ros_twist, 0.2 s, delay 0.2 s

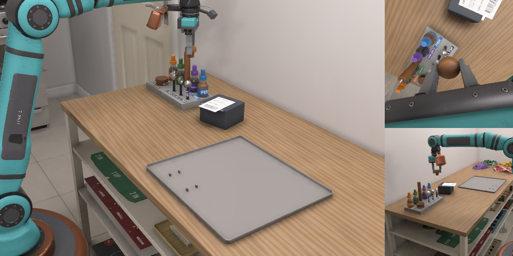R 748 242 232, 0 0 -100, -45 -89 0, 40. Base. Camera 275 -1255 680, 28 86 -44, 95 -30 0

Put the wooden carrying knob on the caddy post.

twist: {linear: {x: 0.050, y: 0.218, z: 0.014}, angular: {x: 0.03, y: 0.00, z: 0.53}}
gripper: {position: 0.030}
cmd_vel: {linear: {x: 0.000, y: 0.000}, angular: {z: 0.00}}
